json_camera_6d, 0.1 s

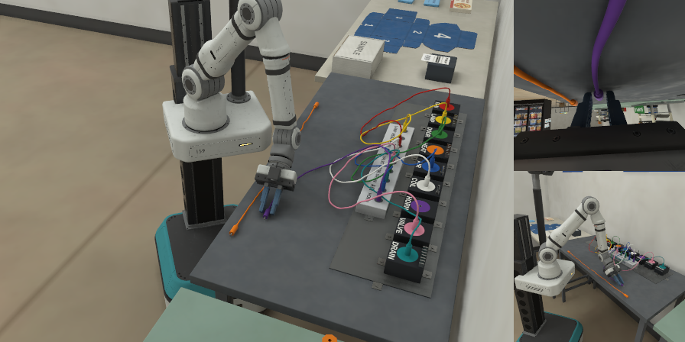R 30 109 1508, -26 92 -28, 95 19 -24, 21. Base. Camera 994, 0 -81 -59
{"arm": {"position": [0.030, 0.109, 1.508], "rotation": [0.172, 0.330, 0.928, 0.950, 0.193, -0.244], "gripper": 0.021}, "base": [0.000, 0.000, 0.000]}

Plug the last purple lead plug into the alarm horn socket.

{"arm": {"position": [0.030, 0.109, 1.508], "rotation": [0.172, 0.330, 0.928, 0.950, 0.194, -0.245], "gripper": 0.000}, "base": [0.000, 0.000, 0.000]}
